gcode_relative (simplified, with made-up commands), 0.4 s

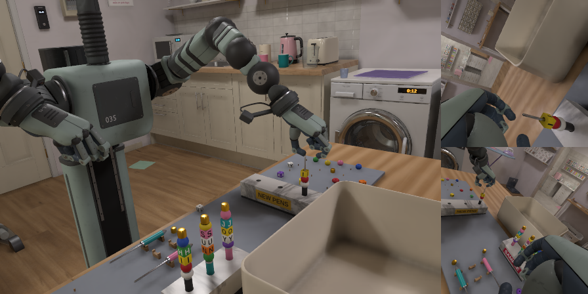R 470 -274 221, -14 32 -94, 91 41 0, 16, tips 14 19 90, 14 59 92, 5 36 63, -8 34 55. L 668 119 136, 5 21 -98, -100 2 -4, 14, tips 14 -21 90, 14 -58 91, 5 -36 62, -8 -34 55. Base. Camera 1002 -510 410, -66 68 -32, 74 67 -8

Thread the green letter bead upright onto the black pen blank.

T1 G91 G1 X0.0 Y1.0 Z0.3
T2 G91 G1 X4.4 Y65.7 Z-61.1 A-22.4 B1.3 C6.0 S13.4
